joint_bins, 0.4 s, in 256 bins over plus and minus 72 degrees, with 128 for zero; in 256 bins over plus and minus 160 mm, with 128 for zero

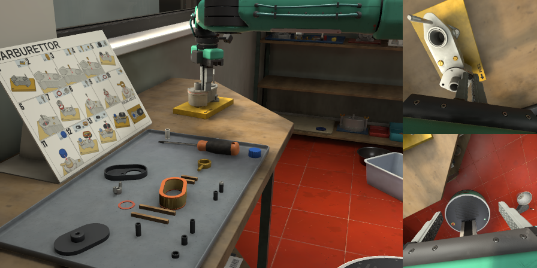R joints 102 37 -85 115 -77 97 -101, 487 -118 259, 0 0 -100, 0 -100 0, 110. L joints 90 25 -97 75 91 -82 -60, 698 134 89, 1 1 -100, -94 34 0, 8. Torso joints 574. Base. Camera -62 1171 404, 56 -75 -34, -80 -60 1

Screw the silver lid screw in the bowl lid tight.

128 128 128 128 128 128 128 255 126 128 131 128 127 126 44 0 128 128 128 128
